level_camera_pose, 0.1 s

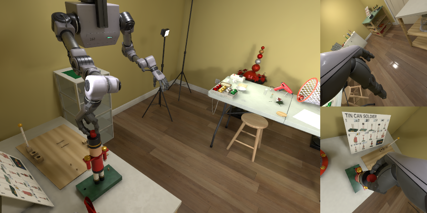R -255 543 658, 33 94 -6, -93 34 17, 25, tips 14 26 124, 22 66 125, 5 67 125, -12 42 56, -28 40 51. L 41 659 1387, 15 99 1, -64 9 76, 96, tips 15 12 123, 26 -105 124, 5 -106 125, -16 -106 122, -40 -102 103. Base. Camera 898, 4 51 86, 100 -7 0
R436636414533594494407534517025t500500500i500500500m500500500r500500500l500500500 L510665597515599501436509576096t500500500i500500500m500500500r500500500l500500500 B500500500

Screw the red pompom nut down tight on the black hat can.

R436636414533594494407534517039t500494500i501507500m500507500r500499505l500499504
